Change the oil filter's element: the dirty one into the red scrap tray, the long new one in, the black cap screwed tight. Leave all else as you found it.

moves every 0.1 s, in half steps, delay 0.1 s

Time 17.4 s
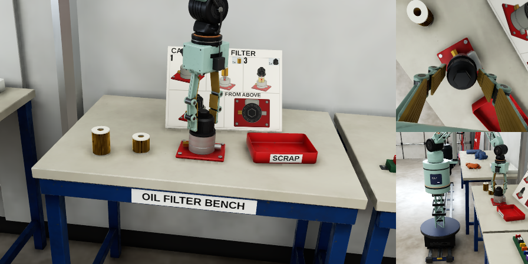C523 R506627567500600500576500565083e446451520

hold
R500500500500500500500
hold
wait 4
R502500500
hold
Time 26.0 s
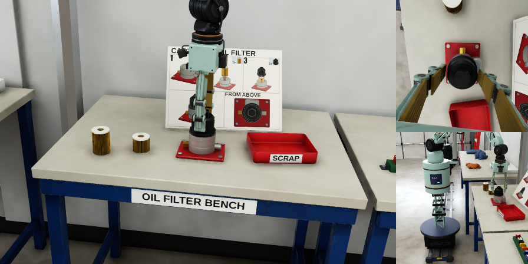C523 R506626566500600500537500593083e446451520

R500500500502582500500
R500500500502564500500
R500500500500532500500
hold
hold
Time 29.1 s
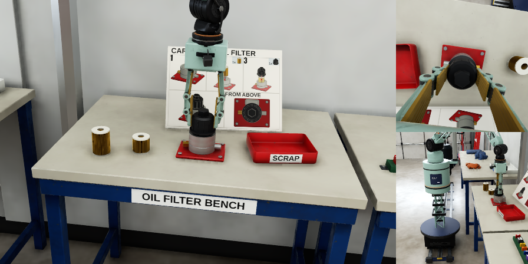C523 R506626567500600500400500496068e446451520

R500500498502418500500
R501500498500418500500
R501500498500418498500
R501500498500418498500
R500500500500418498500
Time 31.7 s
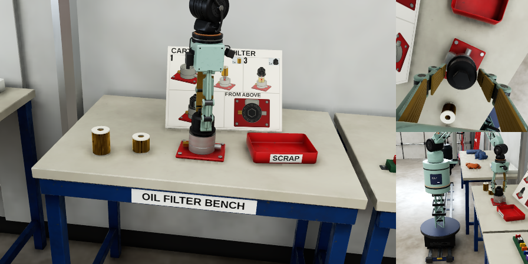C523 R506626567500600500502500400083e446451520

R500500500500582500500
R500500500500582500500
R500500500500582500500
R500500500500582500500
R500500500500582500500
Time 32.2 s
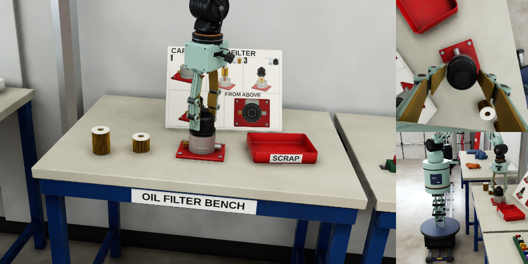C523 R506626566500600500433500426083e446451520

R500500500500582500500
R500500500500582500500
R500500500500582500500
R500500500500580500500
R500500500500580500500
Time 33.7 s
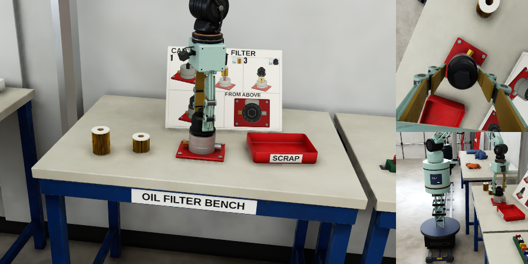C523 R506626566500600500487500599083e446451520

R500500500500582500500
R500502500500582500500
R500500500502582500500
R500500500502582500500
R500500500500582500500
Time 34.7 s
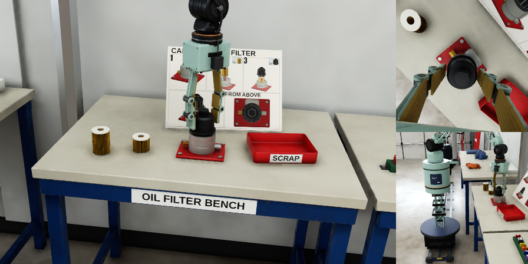C523 R506626566500600500579500562083e446450520

hold
hold
hold
hold
hold
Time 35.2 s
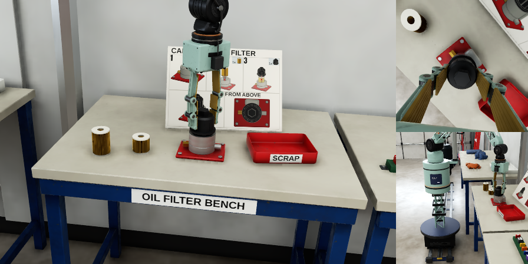C523 R506626566500600500578500562069e446450519

hold
R500500500500478500500
R500500500500444500500
R500500500500422500500
R498500500500416500500
R498500500500416500500
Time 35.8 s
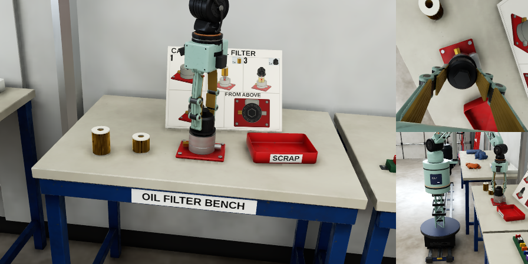C523 R506626567500600500539500592069e446450519

R498500500500416500500
R498500500500416500500
R498500499500416500500
R498500499500416500500
R498500499500416500500
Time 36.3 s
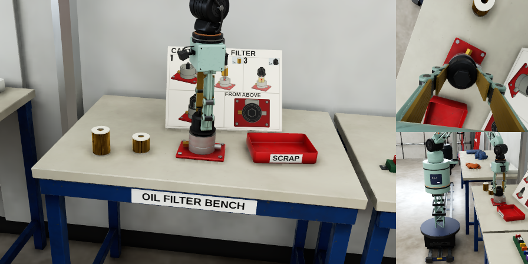C523 R506626567500600501456500590069e446450519

R498500499498416500500
R498500499498414500500
R500500498500416498500
R500500498500416498500
R500500498498416499500
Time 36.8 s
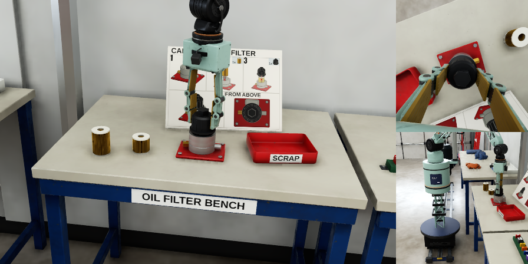C523 R506626567500600501409500541069e446450519

R500500498498414499500
R500500498498414499500
R499500496500416498500
R500500498500416498500
R501500498500416498500
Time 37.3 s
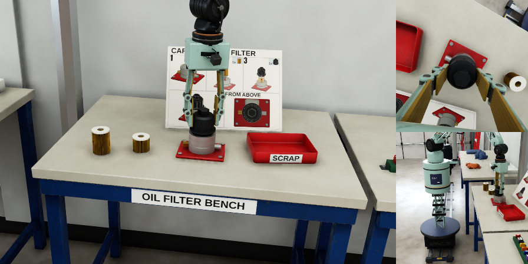C523 R506626567499600500407500464069e446451519

R501498498500416498500
R501498498500416498500
R501496498500416498500
R501496498500414498500
R501494498500414498500
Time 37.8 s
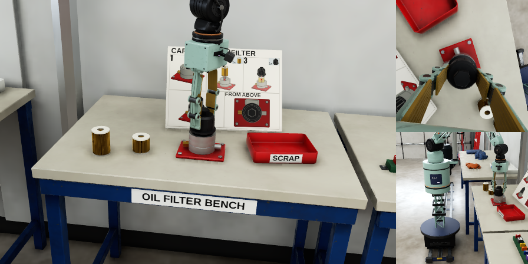C523 R505625567499600500459500409069e446451520

R501494498501416498500
R502492500501416498500
R502490500501418498500
R502490500500430500500
R502494500500448500500
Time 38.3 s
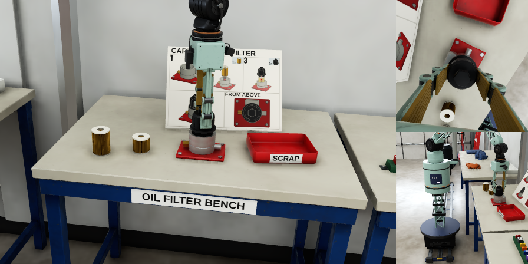C523 R506624566500600500531500405069e446449519

R502496500500468500500
R500496500
hold
hold
R500496500
R500474500
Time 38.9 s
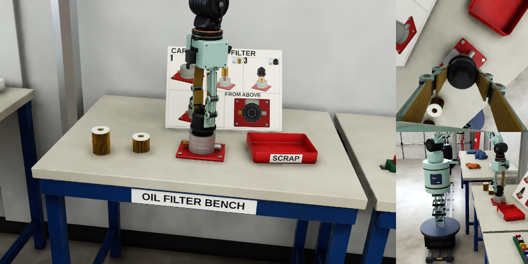C523 R506623567500600500544500410069e445449519

R500448500
R500430498
R496432493
R485450473499502502500
R472474447499504502500
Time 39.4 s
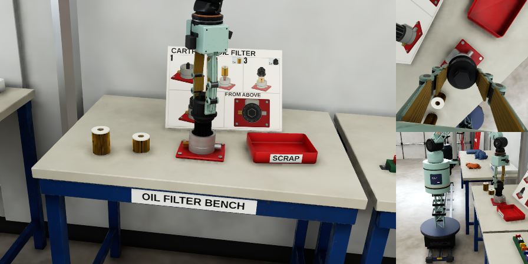C523 R505609565501600501544500410069e439439513

R460502426500506500500
R453518413500506500500
R452538411499506502500
R456556418497506503500
R464576431497506503500
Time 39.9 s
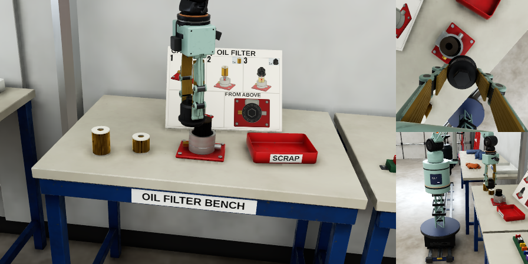C523 R494613545502600502539501408069e438433504

R470588446497504503500
R482590461
R488588478498502500500
R494570491
R497552497
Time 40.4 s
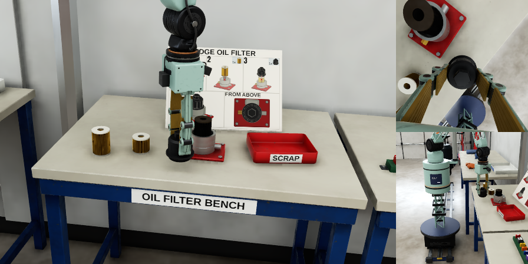C523 R489636534500600500536501407069e449445508

R500532498
R500520500
R500510500
hold
R500504500500500500500
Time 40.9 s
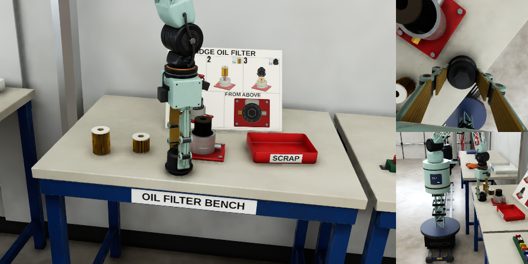C523 R489642534500600500536500407069e451448509

hold
hold
R500500500
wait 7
R500500500500500500519
hold
hold
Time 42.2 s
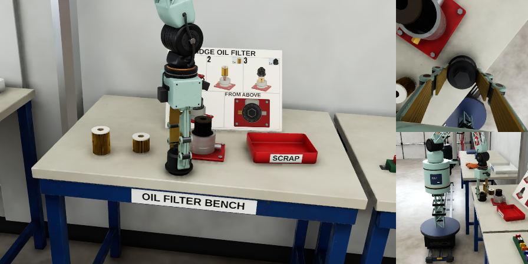C523 R489642534500600500536500407075e451448510

hold
hold
R500486500
R500464500
R500436500
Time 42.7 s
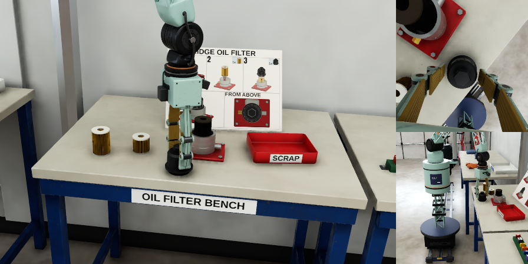C523 R489639534500600500536500407088e450446508

R500416502
R508412516
R518422539499496502500
R532442562499494502500
R543458580499494502500
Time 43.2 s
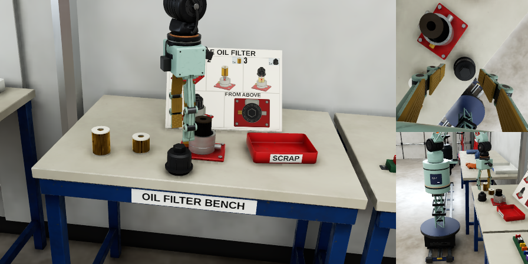C523 R492619541501600500538500408088e440434505

R550474588500494500500
R549488595500492500500
R545502588
R540512574502494500500
R527532551
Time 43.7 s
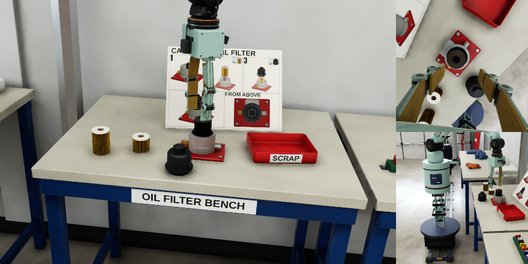C523 R504616563499600499543499410088e442443516

R515550525
R506558507
R502554500
R500534500
R498516500
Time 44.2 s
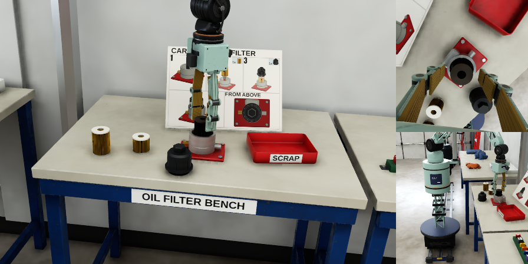C523 R506628566499600499544500410088e447452520

hold
hold
R500500500500500500460
R500500500500500500460
R500500500500500500460
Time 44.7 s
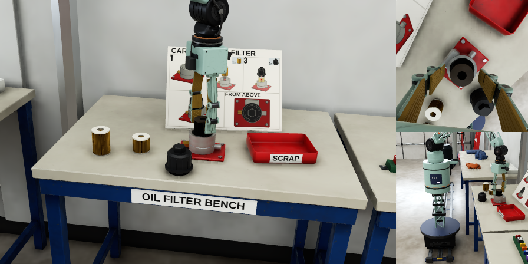C523 R506628567500600500544500410078e447452520

R500500500500500500468
hold
hold
hold
R500484500
R500458500500500500490
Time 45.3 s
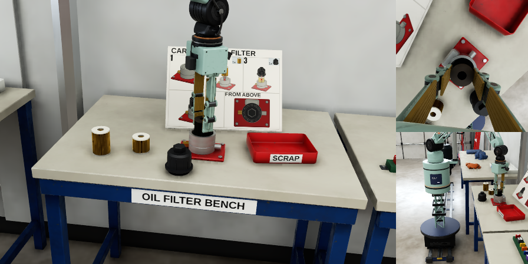C523 R506628567500600500544500410053e447451520

R500432500
R502418500
R512424499500500500500
R527442501500502500500
R557470504499504502500
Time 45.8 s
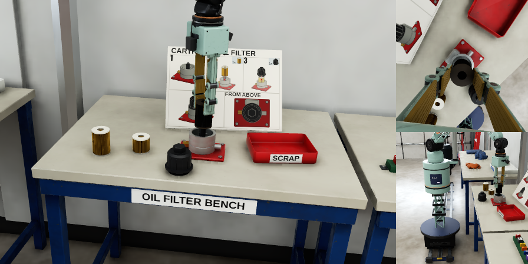C523 R508609567501600501544500410053e441442514

R586486507499506502500
R607498506500508500500
R613504506501508498500
R615510507501508496500
R614516508501508496500
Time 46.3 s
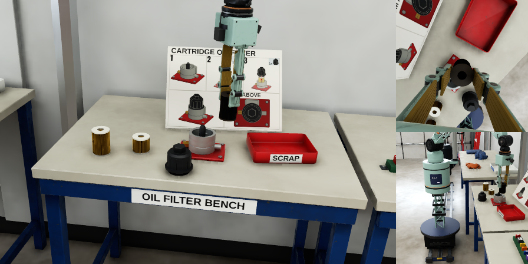C523 R531607568498600499538500408053e455456514

R613524506501506496500
R611532507503506495500
R601544507503506495500
R584554505
R559556503502502493500
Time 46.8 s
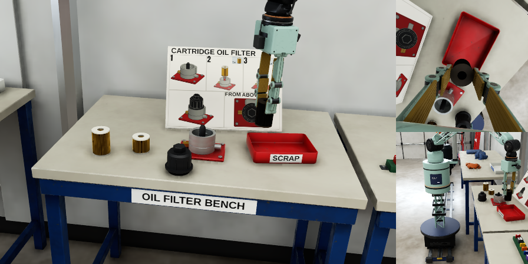C523 R558615570497600499533500406053e471481515

R533552502
R515536500500502494500
hold
hold
R500498500
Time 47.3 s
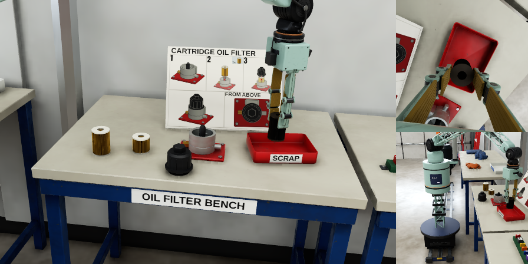C523 R565624570500600500532500405053e473487516

hold
hold
hold
R500502500
hold
